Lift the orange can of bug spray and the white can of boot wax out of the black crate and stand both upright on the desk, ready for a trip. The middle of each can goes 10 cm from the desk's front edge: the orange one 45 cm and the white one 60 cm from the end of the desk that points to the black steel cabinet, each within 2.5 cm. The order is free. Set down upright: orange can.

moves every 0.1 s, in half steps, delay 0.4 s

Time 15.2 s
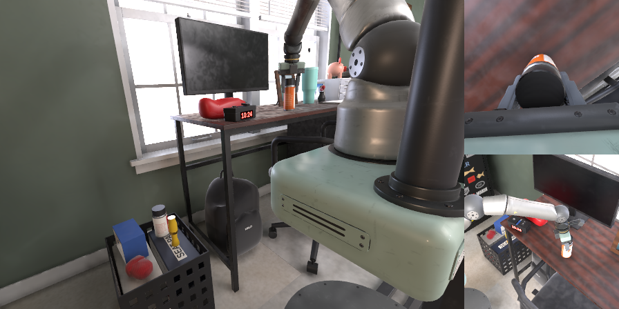C517 R568506515500598518600500499051e567425417

R501520498496502499540
R500508500498500499540
R502496501500500500519
hold
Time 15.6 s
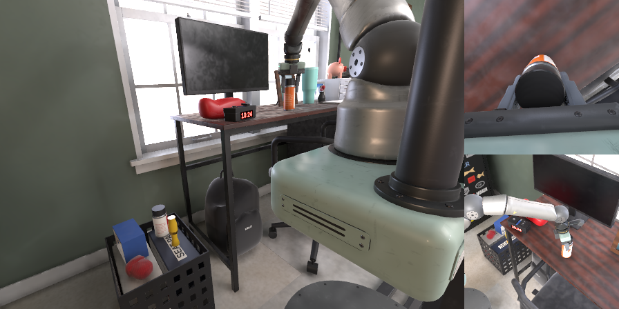C517 R568507515500598519600500500053e567425417

R500500500
R499490497
R500474496
R500452489
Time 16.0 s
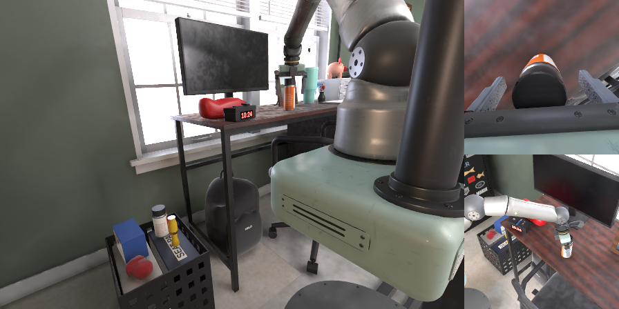C517 R568509515501598517600500499110e567426418

R500430483
R496418471500498500500
R488416451
R476426432500496500500
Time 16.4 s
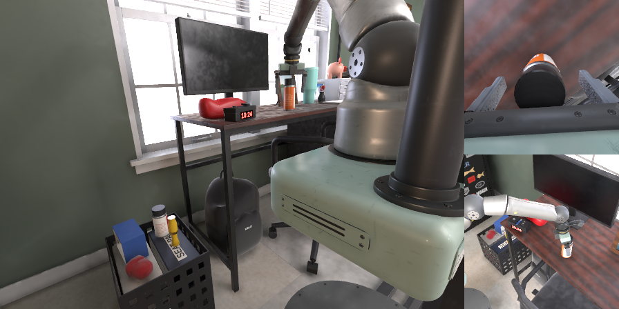C517 R568505514501598517600500499110e567424416

R466442417502492501500
R458462410502490501500
R450474409502490501500
R440486414502488501500
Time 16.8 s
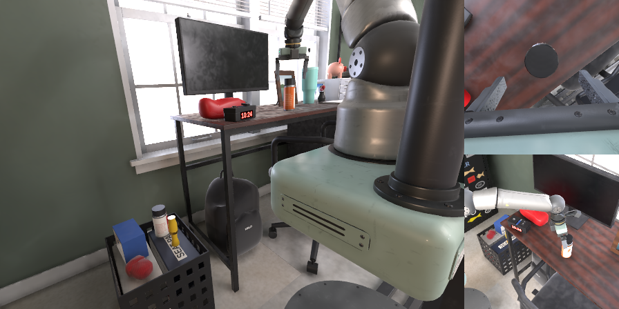C517 R567490508500598518600500500110e567417408

R430494417502484501500
R423502425504480500500
R417508431506480500500
R412512438506478502500
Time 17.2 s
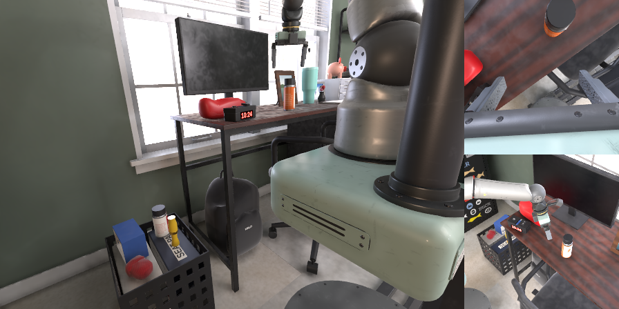C517 R557480486499598520600500508110e564403384

R410516443506478502500
R406520448506476502500
R403522451508476503500
R405524452507476505500
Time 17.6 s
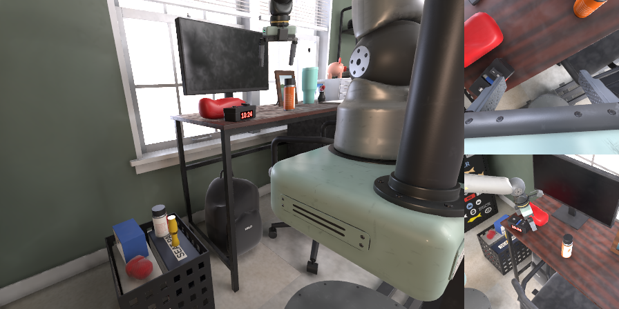C517 R539481470495597524598499522110e562399370

R403524451507476505500
R405526452507476505500
R405528452507474505500
R407532453509476505500
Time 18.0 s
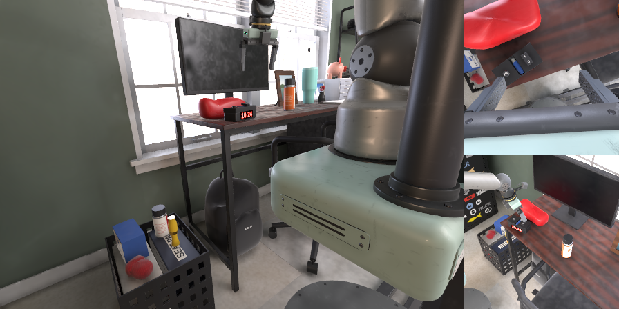C517 R518485459489596527592499539110e560398365

R407534451508476507500
R409540452506476507500
R410544454506478507500
R411552457506480507500
